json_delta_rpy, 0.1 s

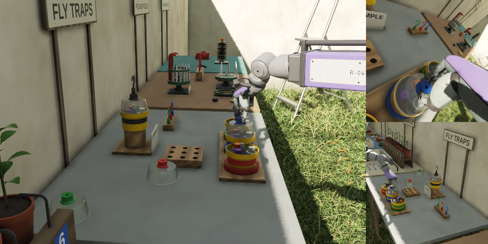R 467 -441 134, 0 0 -100, 35 -94 0, 19, tips 15 29 122, 24 61 123, 6 64 122, -8 29 64, -17 31 56. Base. Camera 624 820 521, 3 -95 -30, -100 -4 0

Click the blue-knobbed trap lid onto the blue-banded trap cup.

{"arm": {"position": {"x": -0.1, "y": -0.1, "z": -2.6}, "grip": 0.04}}
